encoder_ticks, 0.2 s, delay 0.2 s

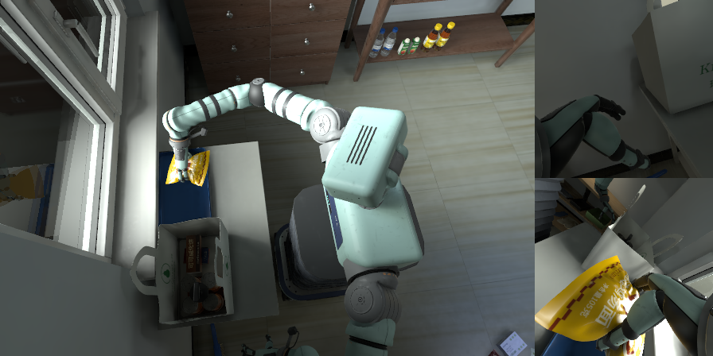R joints 48 58 -33 82 123 -89 -28, 527 -274 215, -2 -2 -100, 26 97 -2, 67, tips 13 -6 104, 17 72 105, 4 75 106. L joints 54 81 -117 119 113 60 -25, 356 318 67, 29 -41 -87, -95 -24 -21, 72, tips 13 3 105, 18 -82 106, 3 -81 105. Torso joints 257. Base. Camera 302 219 1277, -4 -37 -93, -99 12 0
2594,2703,1678,2978,3446,1034,1732,67,13,-6,104,17,72,105,4,75,106,2665,2970,715,3398,3332,2728,1760,72,13,3,105,18,-82,106,3,-81,105,257,0,0,2048

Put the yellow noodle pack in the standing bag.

2640,2731,1672,3014,3487,1001,1799,63,12,-3,105,17,70,106,3,73,106,2665,2970,715,3398,3333,2727,1760,72,13,4,105,18,-81,106,3,-82,105,257,0,0,2048
